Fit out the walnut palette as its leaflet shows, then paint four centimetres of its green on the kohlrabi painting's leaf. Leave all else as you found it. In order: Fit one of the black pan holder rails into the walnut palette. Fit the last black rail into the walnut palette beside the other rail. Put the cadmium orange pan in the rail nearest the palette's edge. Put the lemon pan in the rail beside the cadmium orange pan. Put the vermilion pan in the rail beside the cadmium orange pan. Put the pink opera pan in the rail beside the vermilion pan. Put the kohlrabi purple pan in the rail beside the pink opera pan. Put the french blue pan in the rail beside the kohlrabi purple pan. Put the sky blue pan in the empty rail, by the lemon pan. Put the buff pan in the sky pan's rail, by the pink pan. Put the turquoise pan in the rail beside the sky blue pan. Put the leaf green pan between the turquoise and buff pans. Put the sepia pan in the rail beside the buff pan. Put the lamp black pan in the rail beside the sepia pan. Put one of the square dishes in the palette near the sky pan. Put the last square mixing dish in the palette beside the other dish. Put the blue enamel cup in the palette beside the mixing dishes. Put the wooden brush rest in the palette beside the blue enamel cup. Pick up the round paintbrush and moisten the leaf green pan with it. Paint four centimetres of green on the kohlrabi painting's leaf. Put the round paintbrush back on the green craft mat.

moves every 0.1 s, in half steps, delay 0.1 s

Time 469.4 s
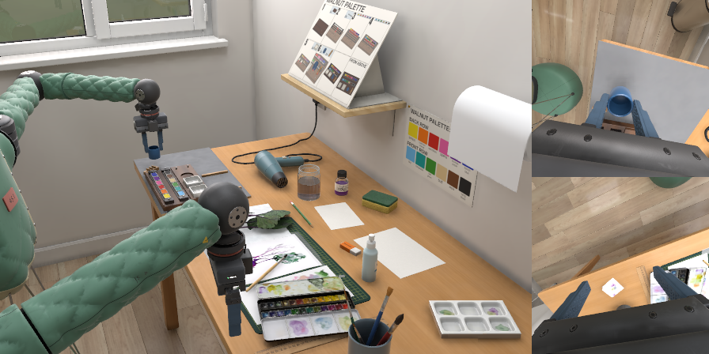C526 R479671457500600500477500597109e378647389 L397698721500600500592500538040e279651766

Re507500505 L567492431e608488508
L569498427
L567496429
L565498429
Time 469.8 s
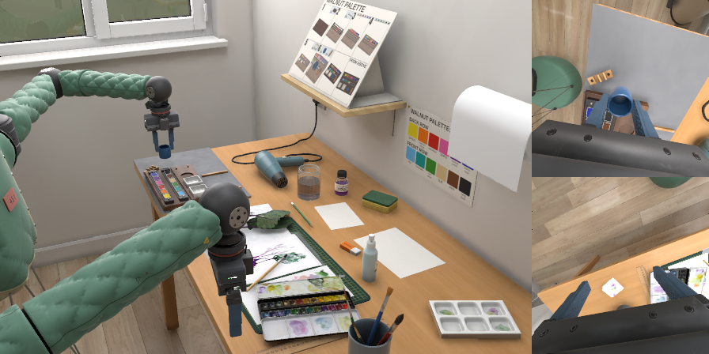C526 R480672457500600500477500597109e378647389 L410694708500600500592500538040e300648768

L567498429
L567500431e614492482
L553510443e587492484
Re510500503 L529526466e552506489
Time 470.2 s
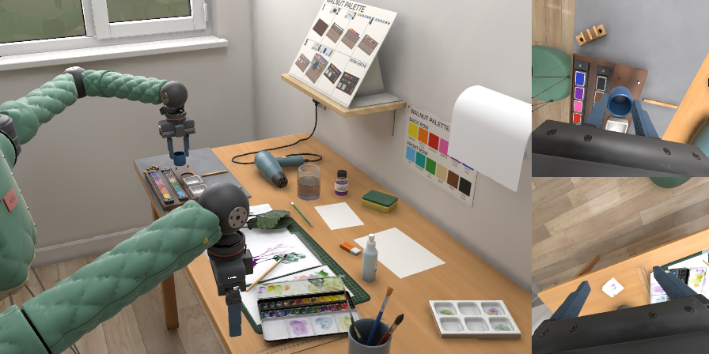C526 R479672457500600500477500597109e378647389 L426694692500600500592500538040e323647765

L510528487
L500518498
L498508502
L500500502
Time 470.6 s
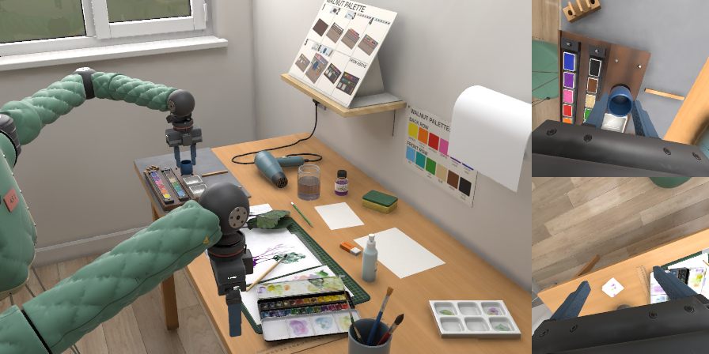C526 R479672457500600500477500597109e378647389 L430700687500600500592500538040e330648764

L500500500
L498500500
hold
hold
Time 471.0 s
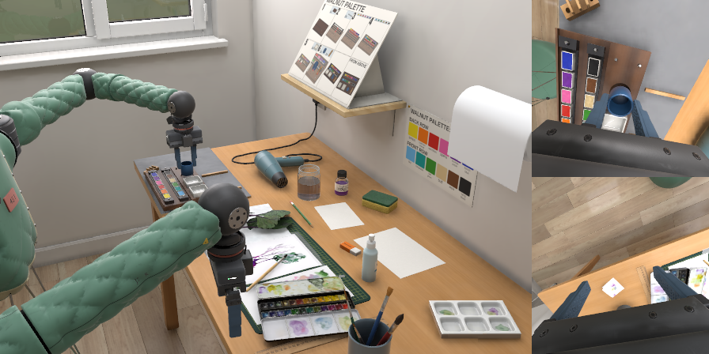C526 R479672457500600500477500597109e377647389 L430700687500600500592500538040e330648764

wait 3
L498500502
L495504503
L495506503
L496506501
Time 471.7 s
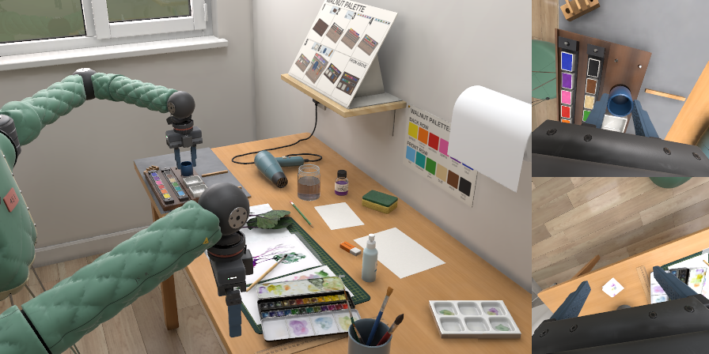C526 R479672457500600500477500597109e378647389 L430701687500600500592500538040e329649764

L498506502
L498506502
L498506502
L498506502
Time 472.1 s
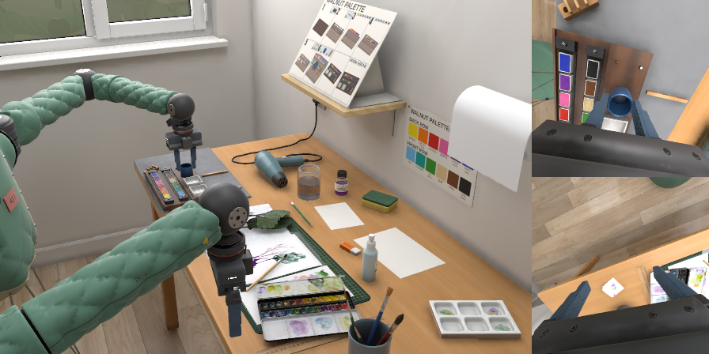C526 R479672457500600500477500597109e378647389 L430703687500600500592500538040e329649764

hold
hold
L498502502500500500510
hold
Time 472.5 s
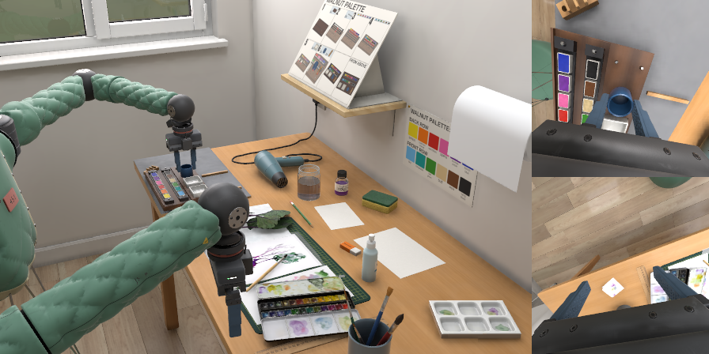C526 R479672457500600500477500597109e378647389 L430703687500600500592500538040e329650764

hold
hold
L498484500500502500500
L498462502500506500500
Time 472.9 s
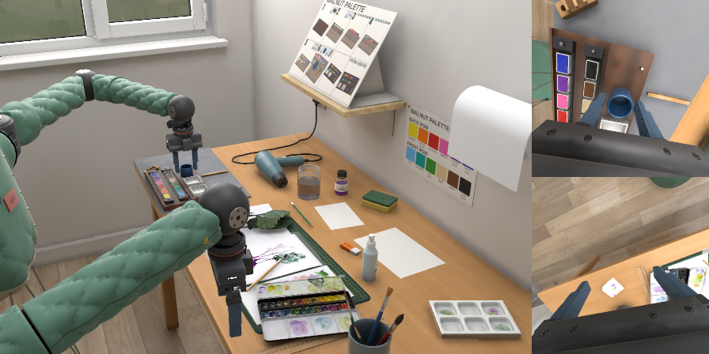C526 R479672457500600500477500597109e378647389 L430704687500600500593500538050e329650764

L487454506500514500500
L471466516498526500500
L456480526498534500500
L447492533500536500500
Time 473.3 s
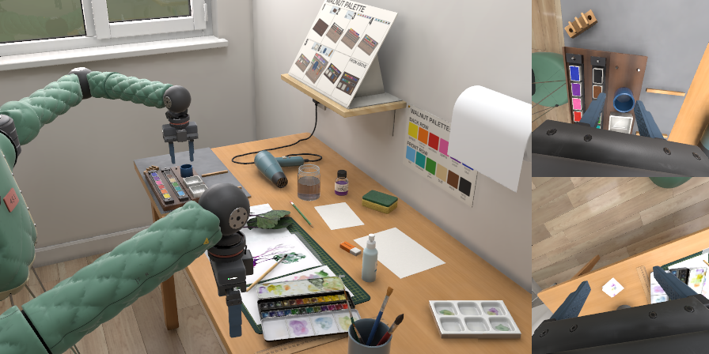C526 R479672457500600500477500597109e378647389 L426696690500600500597500524050e326648765

L442498534500536500500
L442498536500536500500
L440498534500536500500
L440498534500536500500
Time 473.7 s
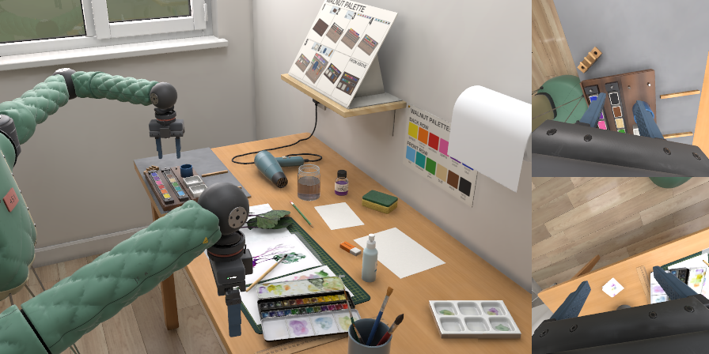C526 R479672457500600500477500597109e378647389 L413696697500600500600500496050e311649767

L440500536500536500500
L440500536500536500500
L445504532500536500500
L454512528500536500500
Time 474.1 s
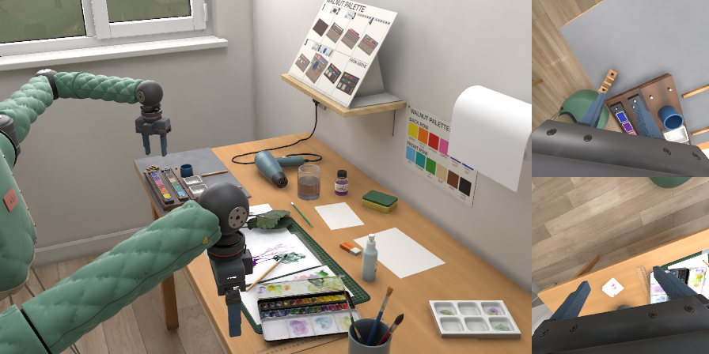C526 R479672457500600500477500597109e378647389 L401696705500600500595500468050e293650768

L467524519500534500500
L484538510500532500500
L495538503500524502500
L498522500
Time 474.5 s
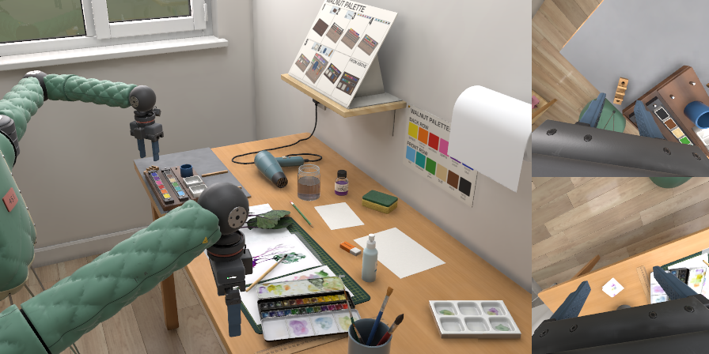C526 R479672457500600500477500597109e378647389 L395703708500600500584500446050e283651767

L498508500
hold
L498500500
hold
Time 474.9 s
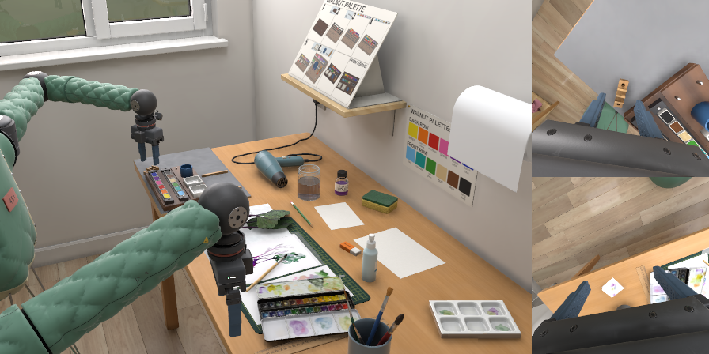C526 R479672457500600500477500597109e378647389 L395705708499600499583500444050e284652767

hold
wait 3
L498498502500500498476
hold
hold
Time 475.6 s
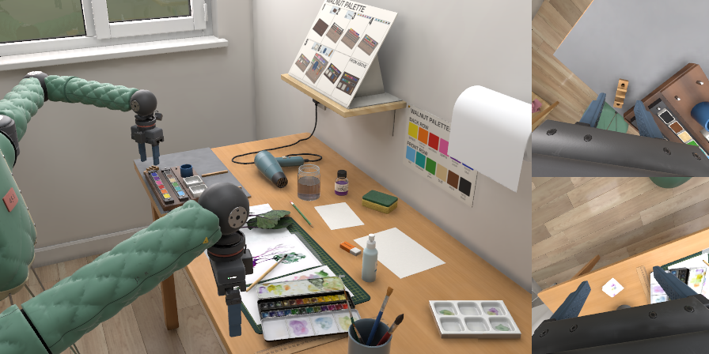C526 R479672457500600500477500597109e378647389 L395705708500600500583500444049e283652767

hold
L500504500
L500514500
L500520502
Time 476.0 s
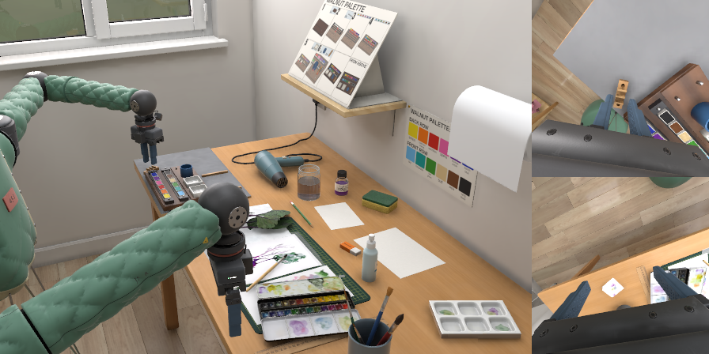C526 R479672457500600500477500597109e378647389 L395706708500600500583500444026e283652767

L498522502
L498522500
L498520500
L498516500
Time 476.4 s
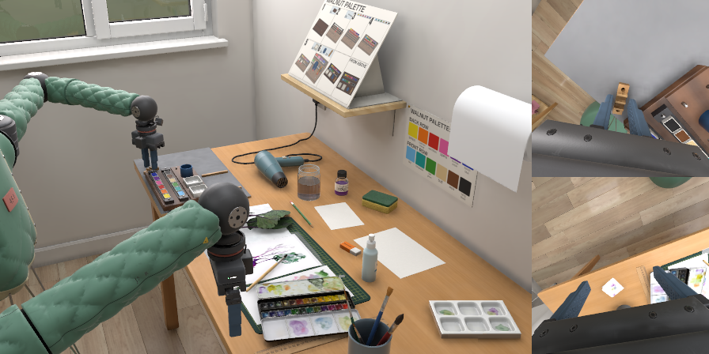C526 R479672457500600500477500597109e378647389 L395711708500600500583500444026e283652767

hold
hold
hold
L498498502500500500473
hold
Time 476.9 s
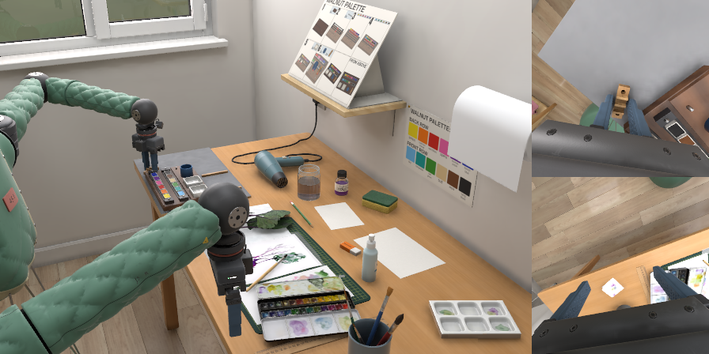C526 R479672457500600500477500597109e378647389 L395713708500600500583500444026e284653767

hold
hold
L498486500
L500462500
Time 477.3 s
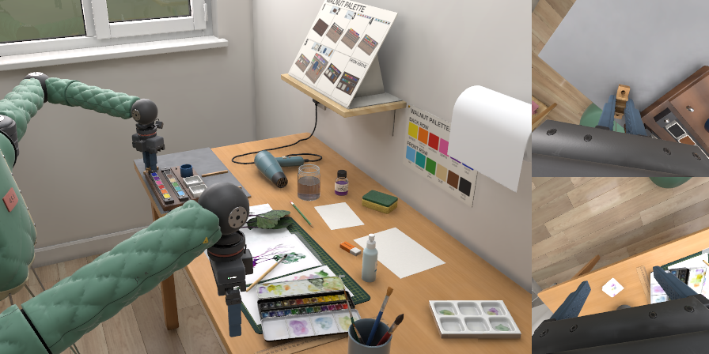C526 R479672457500600500477500597109e378647389 L395713708500600500583500444017e283653767

L500438500500506500500
L500422500500520500500
Re507500505 L515428496500530500500e534486503
L544454490500534500500e568488504
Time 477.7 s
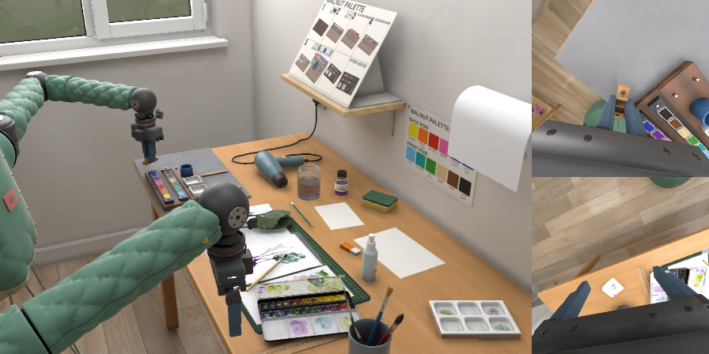C526 R479672457500600500477500597109e378647389 L396701708500600500579500438017e284651767

L571476484502536500500e592492505
L586492480500538500500e607492501
L590498479500538500500
L583504482500536500500
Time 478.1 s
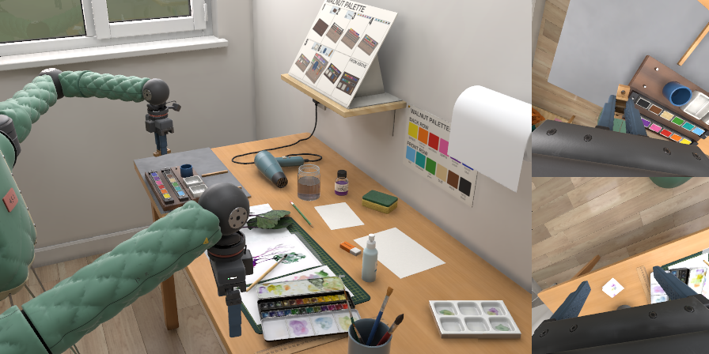C526 R479672457500600500477500597109e378648389 L410695705500600500559500419017e301649768

L561518487500530498500
L531536492500520498500
L508538497500510498500
L500524502
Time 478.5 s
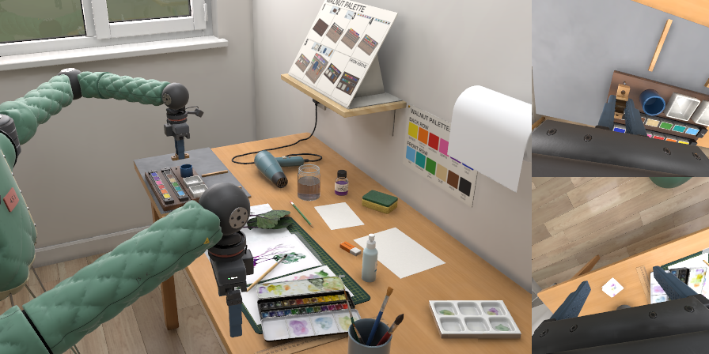C526 R479672457500600500477500597109e378648389 L424699702499600500540501408017e315649767

L498508502
L498502502
hold
L498500502
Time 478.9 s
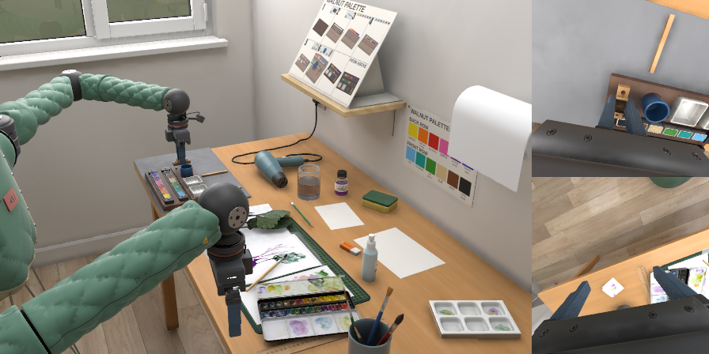C526 R479672457500600500477500597109e378648389 L424703702500600500538500408017e316651767

hold
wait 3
L498500500
L498504500
L498506502
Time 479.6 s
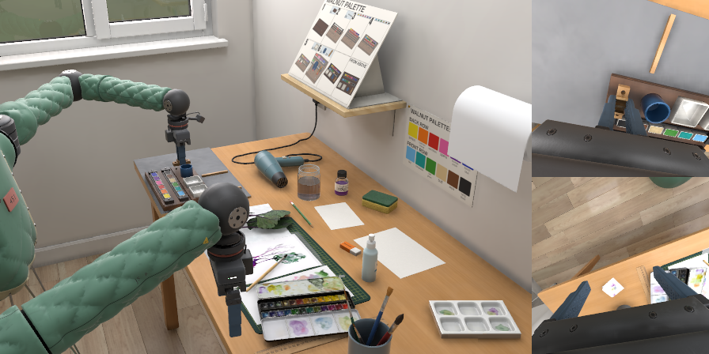C526 R479672457500600500477500597109e378648389 L424703702500600500538500408017e316651767

L498504502
L498504502
L498506500
L498506500
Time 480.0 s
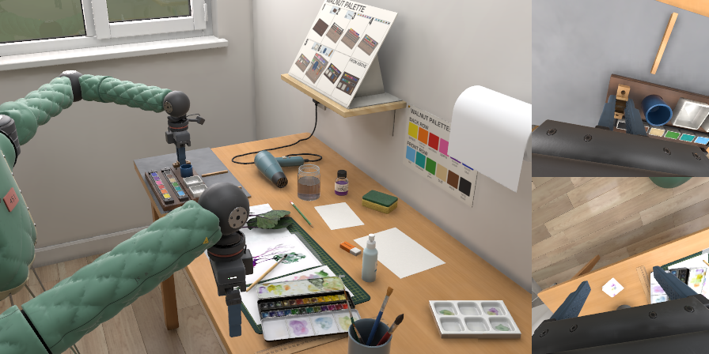C526 R479672457500600500477500597109e378648389 L424705702500600500538500408017e316651767

L498504502
L498502502
hold
hold
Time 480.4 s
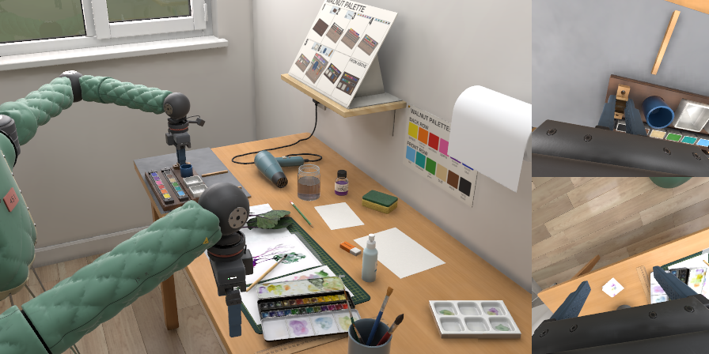C526 R479672457500600500477500597109e378648389 L424706702500600500538500408017e316652767

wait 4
L497498504
hold
hold
L498502502500500500500
L498508502
hold
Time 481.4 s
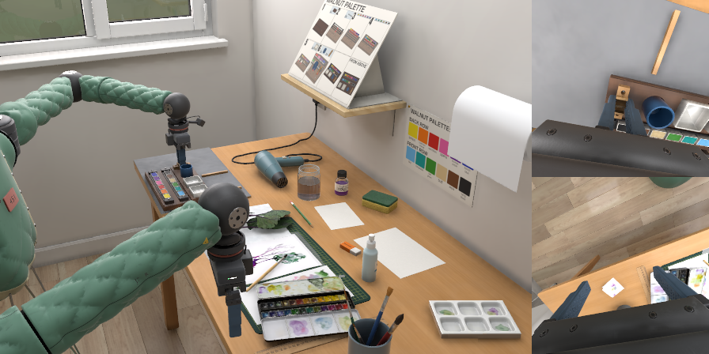C526 R479672457500600500477500597109e378648389 L424706702500600500538500408017e315652767

hold
L497502504500500500510
L497502504500500500509
hold
hold
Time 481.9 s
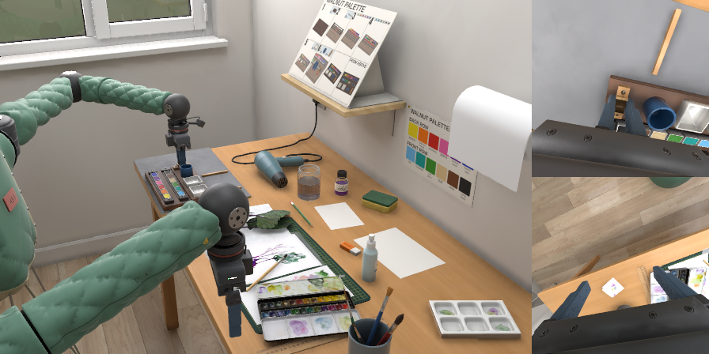C526 R479672457500600500477500597109e378648389 L424707702500600500538500407024e315652767

L498494500
Re510502503 L498472500e510488499
L498450500
L501430496502498498500
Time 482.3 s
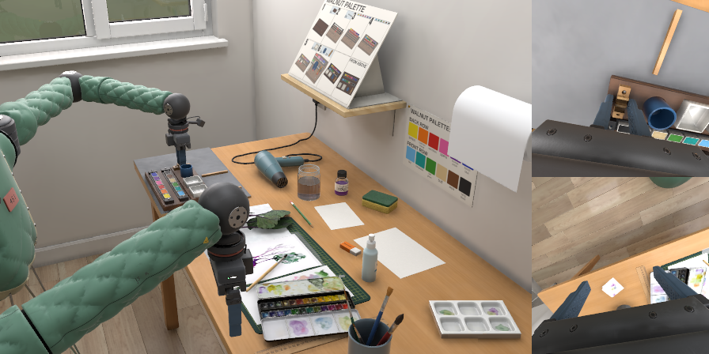C526 R479671457500600500477500597109e378648389 L424705702500600500538500408026e315651767

L506418489503496496500
L517420466503494496500
L529428442503492494500e568470488
L537442425503492494500
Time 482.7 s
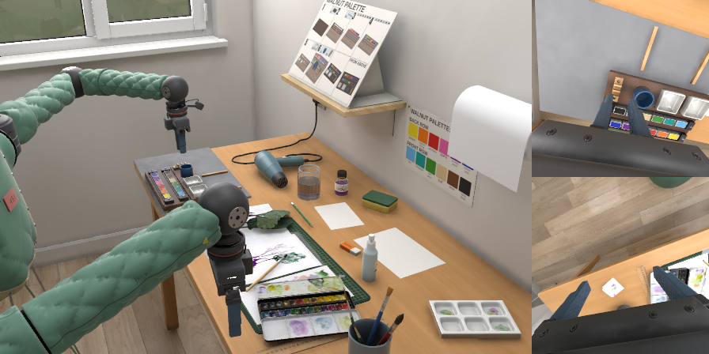C526 R479671457500600500477500597109e378648389 L426689698502600502541501409026e320647766

L540448417503494494500
L542458409503494494500
L542472409503492494500
L542486407503492494500e605478459
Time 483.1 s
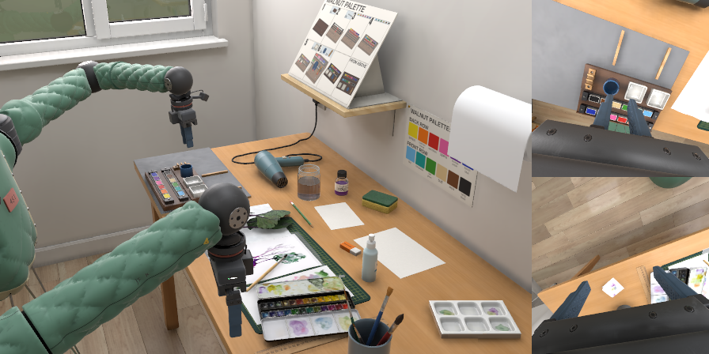C526 R479672457500600500477500597109e378648389 L435678680506600504546501411026e338641761

L542496405503494494500
L542500407503494494500
L542502407503494494500
L542502405503492494500e599490444
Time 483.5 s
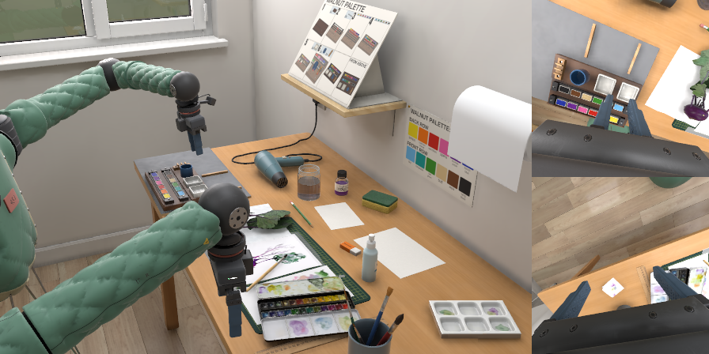C526 R479672457500600500477500597109e378648389 L445677659510599508551502414026e360637752

L542502407501492494500e596490437
L542502405501494494500e592490435
L540504407503494494500
L542502405503494494500
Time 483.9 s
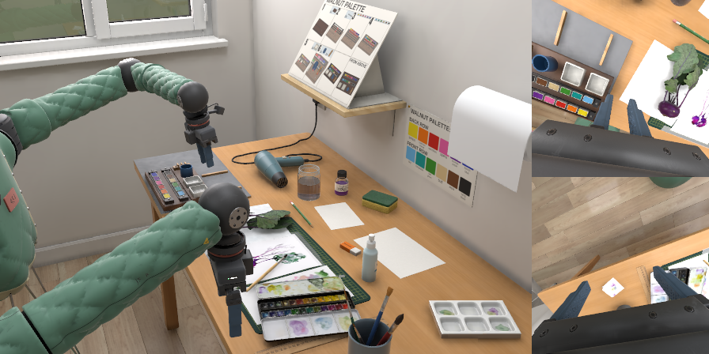C526 R479672457500600500477500597109e378648389 L454678638513599510555501417026e380634739

L542502405503494494500
L542502405503492494500e583492413
L542502403503492494500e578490412
L542502405503494492500e574494406
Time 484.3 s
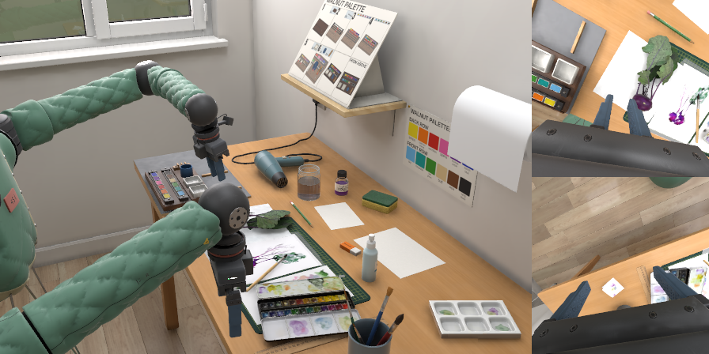C526 R479672457500600500477500597109e378648389 L464679617515598513560502420026e398632722

L540504407503494492500e568498407
L540506409503494494500
L542510407503494494500
L542518407505490491500
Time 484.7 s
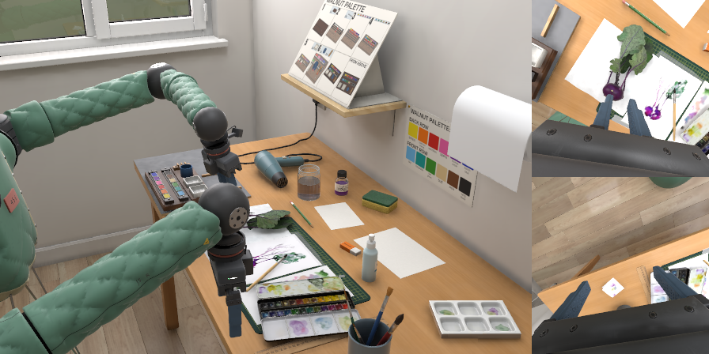C526 R479672457500600500477500597109e378648389 L474681596519597517564501423026e413630702

L541522413510486487500e552498390
L541526413514486486500
L539526415514486486500
L539530415514486486500
